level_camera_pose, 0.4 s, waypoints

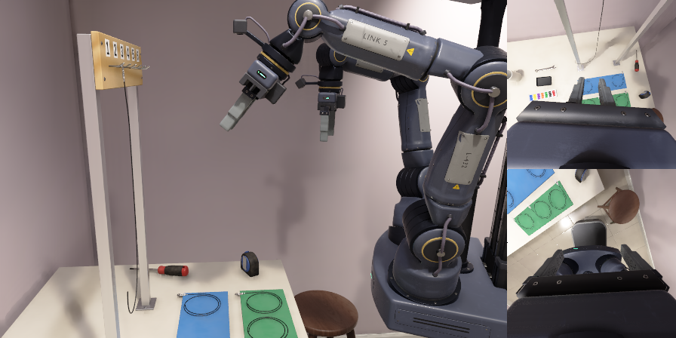R 218 162 1094, 0 100 0, 34 0 94, 110. L -43 84 700, -61 79 6, 14 3 99, 26. Camera 1395, 0 24 97, 100 -1 0
R554541523500600500534500594110 L489521425439579506514503599026

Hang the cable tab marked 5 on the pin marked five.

L475508428411546501500498600026
